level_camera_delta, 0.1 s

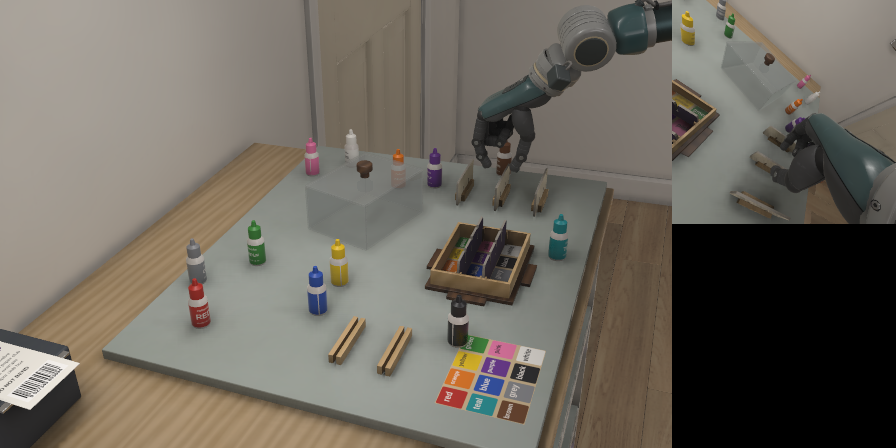R 229 512 1102, 0 100 -1, -92 0 39, 15, tips 15 25 124, 15 68 125, 6 44 74, -10 40 66, -21 39 59. Base. Camera 596, -2 48 87, 100 5 0

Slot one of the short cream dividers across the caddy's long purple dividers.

R505508513500500500500t500500500i499501500m500500499r500500500l499500500 B500500500
